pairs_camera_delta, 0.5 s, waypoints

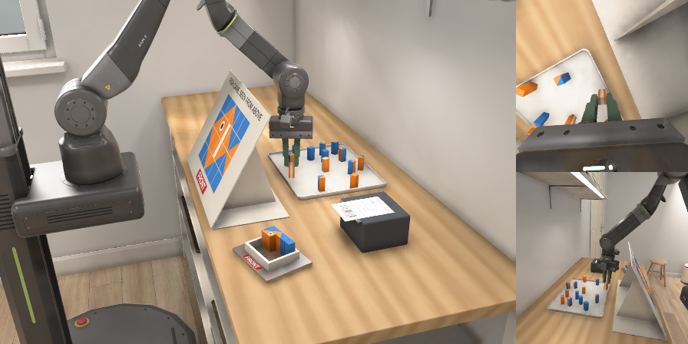R 89 -29 1400, 3 90 43, -99 -2 12, 15. Base. Camera 650, -3 -90 -43

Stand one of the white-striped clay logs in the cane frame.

position x=+11 y=+17 z=-115 rotation rx=+1.0 ry=+8.1 rz=+5.8 grip=-3 | base forward=+0 left=+0 turn_left=+0.0
